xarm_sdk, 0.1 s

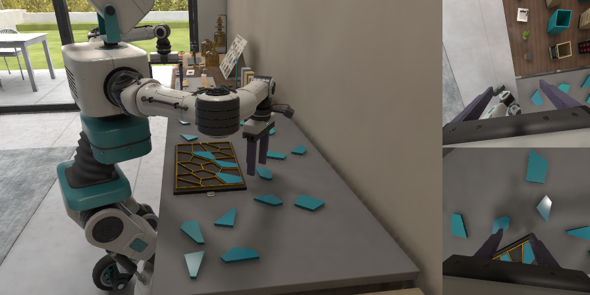R 378 -369 63, 0 1 -100, -90 -44 0, 73. L 389 360 141, 0 0 -100, 90 -44 0, 128. Base. Camera -180 -1049 568, 47 76 -45, 85 -53 0
right.set_servo_cartesian([378.1, -369.4, 63.0, -179.9, 0.7, -63.8])
right.set_gripper_position(483)
left.set_servo_cartesian([389.4, 360.2, 141.1, -180.0, 0.0, 63.8])
left.set_gripper_position(850)
base.move(0.0, 0.0, 0.0)

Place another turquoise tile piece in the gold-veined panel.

right.set_servo_cartesian([396.5, -428.9, 63.0, -179.7, 0.0, -63.3])
left.set_servo_cartesian([389.5, 360.2, 141.3, -179.9, 0.0, 63.8])
base.move(-0.2, 0.0, 0.0)
